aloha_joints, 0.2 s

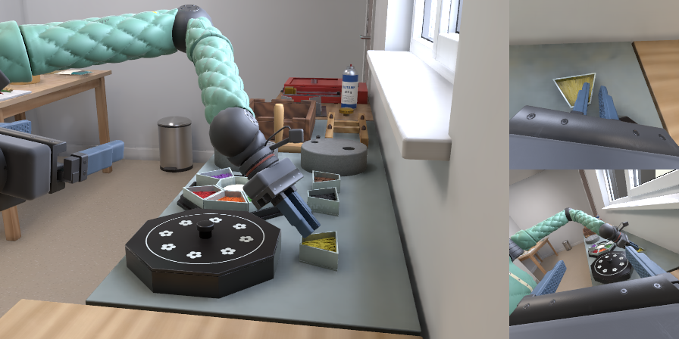R joints 25 61 -11 125 -46 51 -42, 613 -246 292, 14 99 -7, 98 -15 -12, 110. L joints 100 39 -112 110 -134 49 73, 860 70 71, 66 -24 -71, -34 -94 0, 18. Torso joints 523. Camera 914 -762 437, -17 94 -30, 98 17 0
[1.743, 0.673, -1.960, 1.913, -2.332, 0.858, 1.273, 0.17, 0.431, 1.067, -0.185, 2.185, -0.796, 0.888, -0.739, 1.00, 0.523]

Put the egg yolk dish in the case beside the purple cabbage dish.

[1.726, 0.666, -1.959, 1.896, -2.343, 0.851, 1.272, 0.17, 0.432, 1.067, -0.186, 2.184, -0.796, 0.888, -0.739, 1.00, 0.523]
